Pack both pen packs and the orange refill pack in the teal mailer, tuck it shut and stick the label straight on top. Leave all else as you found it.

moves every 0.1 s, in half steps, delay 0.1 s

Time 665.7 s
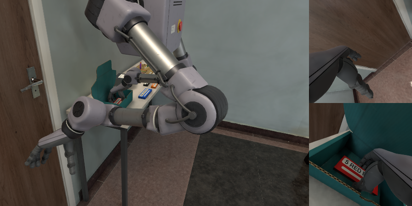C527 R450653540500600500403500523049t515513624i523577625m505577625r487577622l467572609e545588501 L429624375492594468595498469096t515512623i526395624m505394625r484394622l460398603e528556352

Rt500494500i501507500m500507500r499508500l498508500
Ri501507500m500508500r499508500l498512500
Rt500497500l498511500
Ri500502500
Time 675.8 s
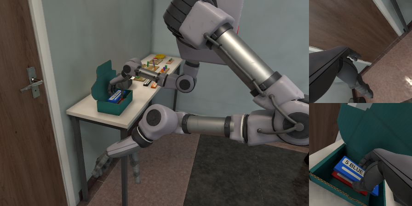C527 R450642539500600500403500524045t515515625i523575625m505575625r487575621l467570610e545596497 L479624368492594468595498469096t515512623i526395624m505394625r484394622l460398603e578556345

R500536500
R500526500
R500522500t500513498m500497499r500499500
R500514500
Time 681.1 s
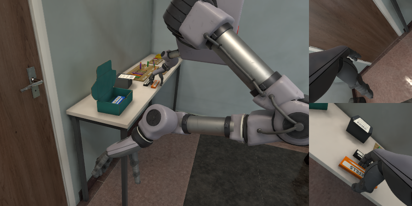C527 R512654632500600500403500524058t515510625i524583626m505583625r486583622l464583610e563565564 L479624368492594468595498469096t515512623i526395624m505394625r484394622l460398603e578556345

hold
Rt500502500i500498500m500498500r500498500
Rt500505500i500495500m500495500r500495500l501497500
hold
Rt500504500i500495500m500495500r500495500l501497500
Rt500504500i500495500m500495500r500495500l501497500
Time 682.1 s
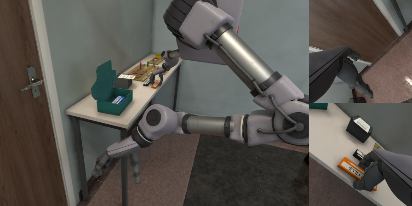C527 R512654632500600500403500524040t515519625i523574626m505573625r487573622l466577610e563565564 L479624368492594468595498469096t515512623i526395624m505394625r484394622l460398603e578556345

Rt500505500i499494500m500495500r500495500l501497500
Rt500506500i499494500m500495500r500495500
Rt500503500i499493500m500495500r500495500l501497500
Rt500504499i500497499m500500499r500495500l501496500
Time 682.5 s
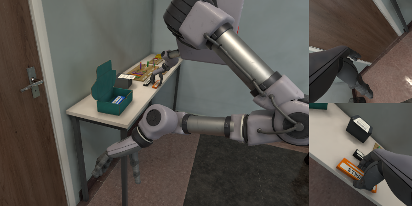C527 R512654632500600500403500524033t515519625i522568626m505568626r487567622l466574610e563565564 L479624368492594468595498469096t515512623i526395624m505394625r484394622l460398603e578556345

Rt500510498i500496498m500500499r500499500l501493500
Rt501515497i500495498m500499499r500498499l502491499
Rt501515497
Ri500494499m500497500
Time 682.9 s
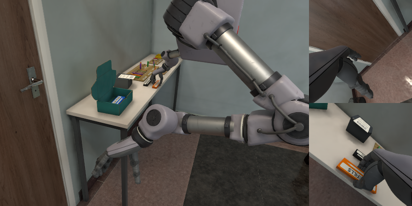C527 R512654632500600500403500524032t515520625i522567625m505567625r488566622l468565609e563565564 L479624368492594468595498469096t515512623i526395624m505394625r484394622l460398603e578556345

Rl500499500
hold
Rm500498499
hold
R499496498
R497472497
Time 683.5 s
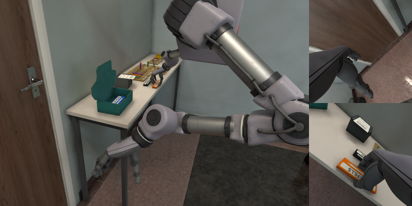C527 R512654632500600500403500524031t515521624i522567626m505567625r488566622l469563609e563565564 L479624368492594468595498469096t515512623i526395624m505394625r484394622l460398603e578556345

R490444488
R473438462
R454450432
R437462412
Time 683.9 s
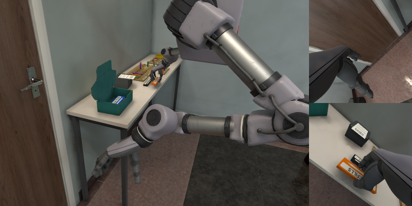C527 R509644627500600500403500524031t515521624i522568626m505567625r488566622l469563609e578560564 L479624368492594468595498469096t515512623i526395624m505394625r484394622l460398603e578556345

R434464409
R435468410
R435470410
R434474409498502501500
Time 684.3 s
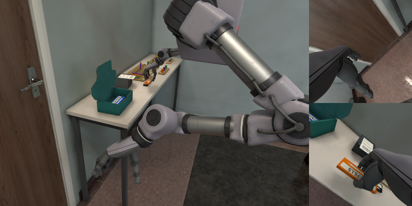C527 R496637609500600501403500524031t515521624i522568626m505567625r488566622l469563609e583563560 L479624368492594468595498469096t515512623i526395624m505394625r484394622l460398603e578556345

R434476407
R436480406
R438484407
R438490406
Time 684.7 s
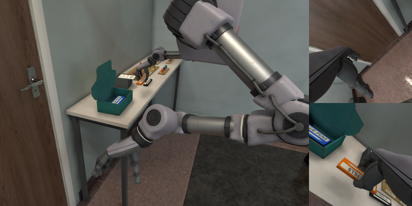C527 R482632589500600500403500525031t515521624i522568626m505567625r488566622l469563609e579575550 L479624368492594468595498469096t515512623i526395624m505394625r484394622l460398603e578556345

R435494404
R437496402500500500500
R437498402
R438500401
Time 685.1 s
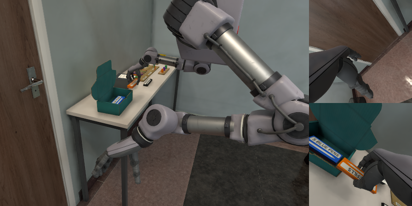C527 R470631570500600500403500526031t515521624i522568626m505567625r488566622l469563609e566590530 L479624368492594468595498469096t515512623i526395624m505394625r484394622l460398603e578556346

R439502403
R438500401500500500500
R440500407
R448500419t500512498m500497499
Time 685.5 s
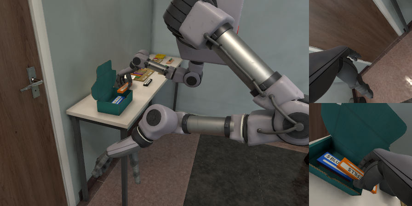C527 R457631550500600500403500526031t515521624i522568626m505567625r488566622l469563609e550596506 L479624368492594468595498469096t515512623i526395624m505394625r484394622l460398603e578556346

R462502440
R480500468
hold
R500500500
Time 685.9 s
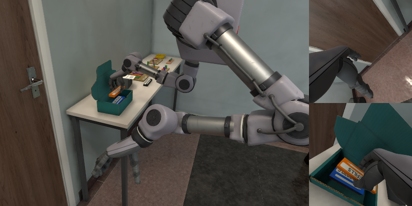C527 R450631539500600500403500526031t515521624i522568626m505567625r488566622l469563609e543596496 L479624368492594468595498469096t515512623i526395624m505394625r484394622l460398603e578556345

hold
R500506500
R499528502500496500500
R497552503500490500500
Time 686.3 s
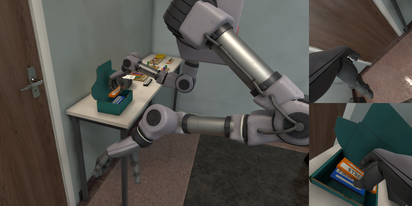C527 R450632539500600500403500525031t515521624i522568626m505567625r488566622l469563609e544596497 L479624368492594468595498469096t515512623i526395624m505394625r484394622l460398603e578556345

R497558503
R498554501
R500540500
R502530499
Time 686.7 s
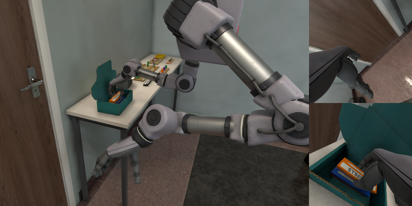C527 R450643540500600500402500521031t515521624i522568626m505567625r488566622l469563609e544596498 L479624368492594468595498469096t515512623i526395624m505394625r484394622l460398603e578556345

R500516500
R500506500
hold
hold
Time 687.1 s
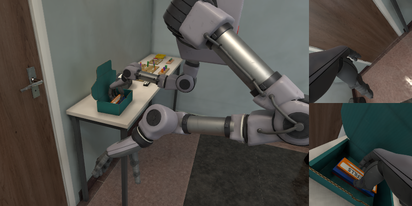C527 R450646540500600500402500521031t515521625i522567626m505567625r488566622l469563609e545596498 L479624368492594468595498469096t515512623i526395624m505394625r484394622l460398603e578556345

Rt500506499i500497499m500498499r500499500 Lt500497501i500503501m500503500r500504500l501502501
Rt500499500i500499500m500499500r500499500 Lt500494501i499507501m500507500r501507500l501505503
Ri500501500m500501500r500501500l500501500 Lt500491501i499509501m500510500r501509500l502507503
Lt500489500i499510500m500511500r501510500l501506503
Rt500500499i500502500m500502500r500502500l500502500 Lt500489500i499509500m500511500r501510500l501506503
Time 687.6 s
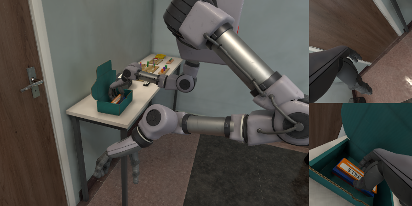C527 R450646540500600500402500521034t515519625i522568625m505568625r487567622l468564609e545596498 L479624368492594468595498469083t515502624i525405626m505404625r485404622l462405607e578556345

Rt500499500i500502500m500502500r500502500l500502500 Lt500489500i499510500m500511500r501511500l501506503
Rt500496500i501507500m500506500r500505500l499505500 Lt500490500i499510500m500511500r501511500l502508502
Rt500495500i501511500m500507500r499509500l498510500 Lt500489500i499510500m500511500r501511500l502509501
Rt500498500m500506500l498511500 Lt500489500i499510500m500511500r501511500l502509500
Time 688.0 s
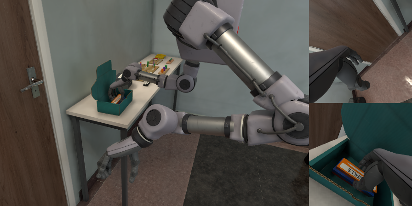C527 R450646540500600500402500521043t515515624i523575625m505574625r487572622l467569609e545596498 L479624368492594468595498469056t515489624i524418626m505418625r486418622l464415610e578556345

Rt500501500i500503500 Lt500494500m500503500r500505500l502507499
Ri500499500 Lt500492499i500504499m500502499r500505500l502507499
Lt500502500i500502500m500501500r500501500l500499500
Rt500501500 Lt500499500i500503500m500505500r500504500l500501500
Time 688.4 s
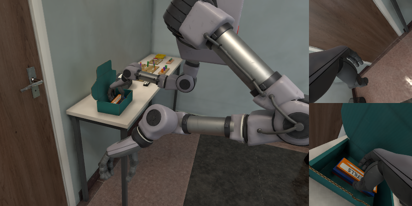C527 R450646540500600500402500521046t515516624i523577625m505577625r487577622l466577609e545596498 L479624368492594468595498469042t515481624i523425625m505423625r487425622l466424609e578556345

Li500501500m500501500l501503500
Lt501484497i499507498m500503499r500502500
Lt500499500i500501500m500501500l500501500
Lt499500500m500500501l500501500
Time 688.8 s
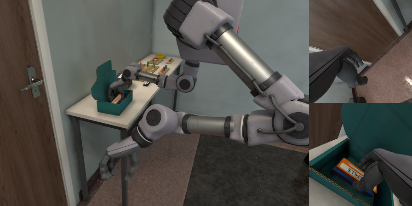C527 R450646540500600500402500521045t515517624i523577625m505577625r487577622l466577609e545596498 L479624368492594468595498469030t516474623i523430624m505427625r487427622l466426609e578556345

Lm500501501
R500486500 L492496509506502500500t500502501
R500462500 L476488526514508498500
R501444496500494500500 L458478543524512497500
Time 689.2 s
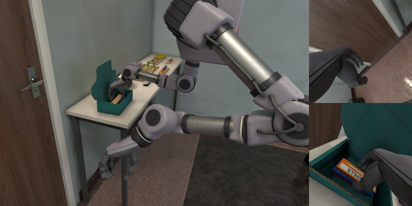C527 R450642540500600500402500521045t515517624i523577625m505577625r487577622l466577609e545596498 L477623370492596472594499467037t515479624i523428625m505428626r487427622l466427609e575556343

R501440487498484499500 L448472557530516498500
R505450480498476499500 L445470562535516498500
R505468476498470499500 L443470562534516496500
R507484473497468497500 L443470562534518496500
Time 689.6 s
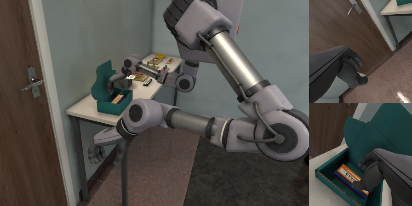C527 R451633536501600499400501507045t515517624i523577625m505577625r487577622l466577609e545596499 L466617383492600495590505458037t515479625i523428625m505428626r487427622l466427609e560559332

R505492474497466497500 L441472563535518498500
R505496474495468497500 L443472562535518498500
R507498475496468499500 L443472564536516496500
R505498476498468499500 L445472563534516496500
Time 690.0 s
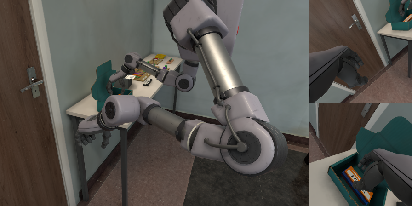C527 R452632530503600498401502483045t515517624i523577625m505577625r487577622l466577609e544596501 L455612397495598520585515449037t515479625i523428625m505428626r487427622l466427609e541560324

R505498474497468497500 L447472563535516498500
R507498473497468497500 L448470565535518498500
R507498473495468497500 L448470567536518496500
R507498473495468497500 L451470568536516496500
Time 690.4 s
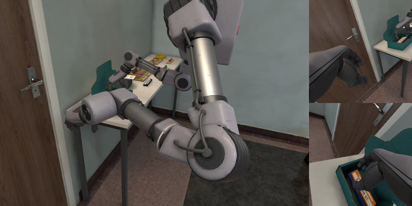C527 R453631525505600497408503462045t515517624i523577625m505577625r487577622l466577609e542595502 L444605411501590543578526444037t515479625i523428625m505428626r487427622l466427609e528568327

R507496473495468497500 L453470570537516498500
R507498473498468499500 L457470568535516498500
R506498471498468499500 L459468568534516496500
R506498471497468497500 L458466572534518496500
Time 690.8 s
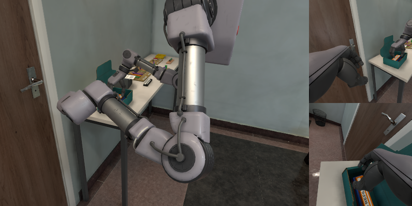C527 R455631519507600496419504441045t515517624i523577625m505577625r487577622l466577609e539595502 L435598426509576564573539443037t515479625i523428625m505428626r487427622l466427609e518579339

R505496474497468497500 L460466572534518496500
R506498471497468497500 L462468571534516496500
R507498467495468497500 L463468573534516496500
R508498469498474499500 L467470566530514498500
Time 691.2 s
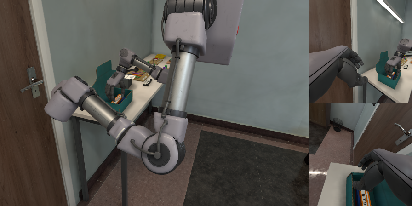C527 R456630513510599496435504424045t515517624i523577625m505577625r487577622l466577609e535594500 L428591441519559579567551446037t515479625i523428625m505428626r487427622l466427609e507588356

R508498471498478499500 L470474554527512499500
R507498475498486499500 L481484535516508499500
L492494515508504500500
hold
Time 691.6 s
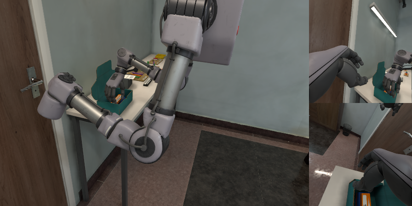C527 R457630508511599496443503418045t515517624i523577625m505577625r487577622l466577609e533594496 L424587450525548584563558449037t515479625i523428625m505428626r487427622l466427609e500590366

R500502500
hold
L500500500
hold
B502493499
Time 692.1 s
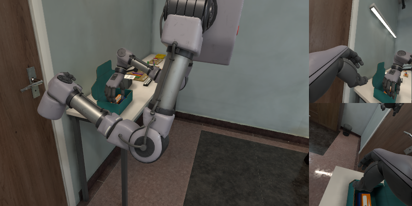C527 R457630508511599496443503418045t515517624i523577625m505577625r487577622l466577609e533594496 L424587450525548584564558449037t515479625i523428625m505428626r487427622l466427609e500590366

B504481496
B506467493
B508454490
B509444489
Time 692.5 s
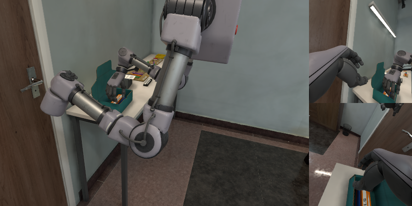C527 R459630518511599496442503418045t515517624i523577625m505577625r487577622l466577609e536594508 L425587460526548584563558448037t515479625i523428625m505428626r487427622l466427609e501590378

R501498502 B510438488
B511435487
B511436486
B510440487
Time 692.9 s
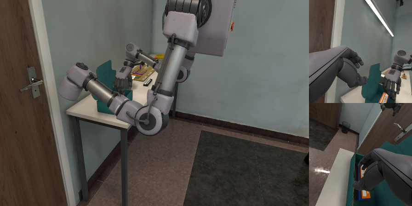C527 R467630547511599496439503421045t515517624i523577625m505577625r487577622l466577609e543594534 L430587490529548583561558446037t515479625i523428625m505428626r487427622l466427609e503590406

B509448489
B507458492
B505470494
B502484497
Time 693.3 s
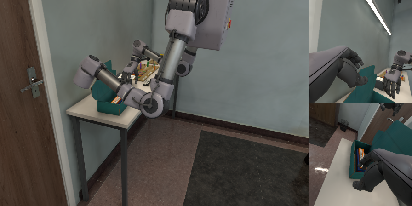C527 R473630570511599495437503422045t515517624i523577625m505577625r487577622l466577609e548594553 L435587514531548582559558444037t515479625i523428625m505428626r487427622l466427609e505590425

hold
hold
hold
hold
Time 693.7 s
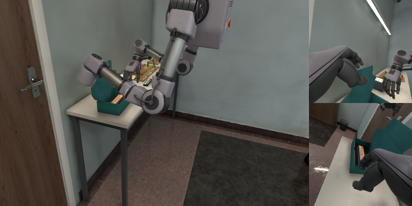C527 R474630572511599495437503423045t515517624i523577625m505577625r487577622l466577609e549594554 L436587516532548582559557444037t515479625i523428625m505428626r487427622l466427609e505590426

hold
hold
R499500498500498500500 L500498500
R495502495497490503500 L496492507
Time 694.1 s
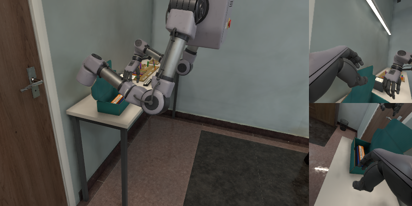C527 R474630572511599495437503423045t515517624i523577625m505577625r487577622l466577609e548594554 L436587516532548582559558444037t515479625i523428625m505428626r487427622l466427609e505590426

R487502491494482508500 L494486514
R480504489493472510500 L490480524
R478504488491468513500 L487478529
R475504486491464513500 L483488534
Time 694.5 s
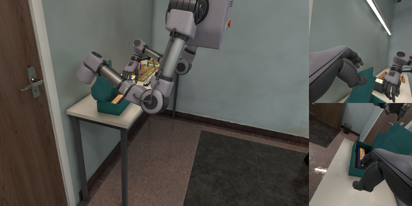C527 R471630570506600493449497414045t515517624i523577625m505577625r487577622l466577609e545592556 L434584520532548582559558444037t515479625i523428625m505428626r487427622l466427609e503591432

R477504486491464513500 L484500538
R477504484491464511500 L487514533
R477506484491468511500 L488518524
R475506484491472511500 L490518517
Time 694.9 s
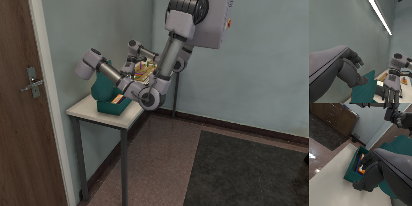C527 R466631567500599487473487405045t515517624i523577625m505577625r487577622l466577609e537590559 L431585527532548582559557444037t515479625i523428625m505428626r487427622l466427609e502592441

R479504485494480508500 L493512512
R487502491497488505500 L498508507
hold
hold
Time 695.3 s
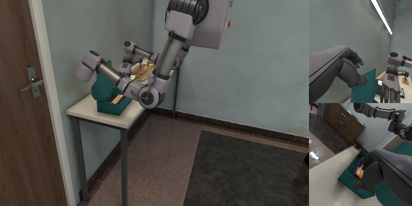C527 R462632564497598483486483402045t515517624i523577625m505577625r487577622l466577609e533588559 L430587529532548582559558444037t515479625i523428625m505428626r487427622l466427609e501592444

hold
R501512502t500502500i500498500m500499500r500497500l501497500 L494514502501500504500
R502524499t500505500i500495500m500495500r500495500l501496500 L490528503502500508500
R502534499t500501500i500499500m500500501 L490536503503500510500
